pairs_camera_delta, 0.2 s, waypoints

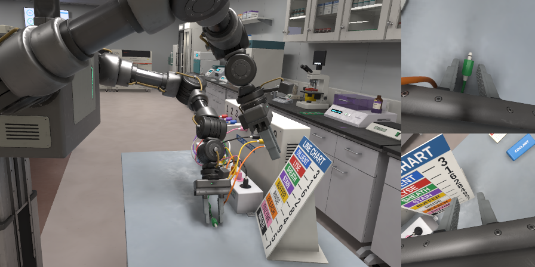R 176 43 761, 41 90 11, -27 23 -94, 32. L 41 263 982, 5 97 -22, -98 0 -19, 32. Base. Camera 519, 5 -97 -25

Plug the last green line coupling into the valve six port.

R: position x=+0 y=+0 z=+0 rotation rx=-0.1 ry=+0.1 rz=-0.5 | L: position x=+0 y=-2 z=-1 rotation rx=+0.5 ry=-0.6 rz=-0.1 grip=-32 | base forward=+0 left=+0 turn_left=+0.0
